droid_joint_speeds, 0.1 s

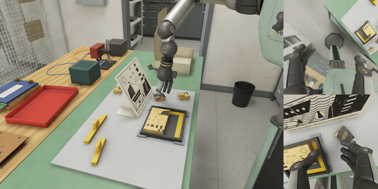R joints 83 95 -116 126 -60 -23 -104, 296 -453 85, 8 -5 -100, -76 -65 -2, 53, tips 0 -36 145, 23 34 146, 0 34 147, -23 34 146. L joints 155 36 -101 130 -75 58 -83, 312 126 523, 0 0 -100, 0 -100 0, 126, tips 0 76 145, 23 -74 147, 0 -74 147, -23 -74 147. Torso joints 903. Base. Camera 728 335 611, -32 -79 -52, -92 38 -1

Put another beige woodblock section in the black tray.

[0.26, 0.16, -0.18, -0.42, -0.09, 0.43, -2.06, 0.58, 0.000, 0.000, 0.000, 0.000, 0.000, 0.000, 0.000, 0.000, 0.000, 0.000, 0.000, 0.000, -0.02, 0.01, 0.00, 0.02, 0.02, -0.03, 0.02, 0.00, 0.000, 0.000, 0.000, 0.000, 0.000, 0.000, 0.000, 0.000, 0.000, 0.000, 0.000, 0.000, 0.010, 0.000, 0.000, 0.00]
